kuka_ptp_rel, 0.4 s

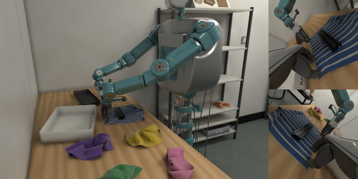R joints 46 29 -51 58 87 -64 -78, 502 -197 31, 1 1 -100, 10 99 1, 38, tips 15 20 125, 21 73 125, 4 73 125. L joints 56 -3 -50 29 75 -58 -81, 536 1 29, 7 0 -100, 0 100 0, 38, tips 15 -20 124, 21 -73 125, 4 -73 125. Torso joints 377. Base. Camera 800 1097 532, -36 -89 -29, -92 38 -2

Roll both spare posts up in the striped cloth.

R: PTP_REL {A1 -0.19, A2 -1.44, A3 0.23, A4 -3.30, A5 0.20, A6 0.57, A7 -2.54}
R: GRIP(37.7)
L: PTP_REL {A1 2.70, A2 -4.63, A3 2.20, A4 -12.36, A5 2.22, A6 1.84, A7 -8.14}
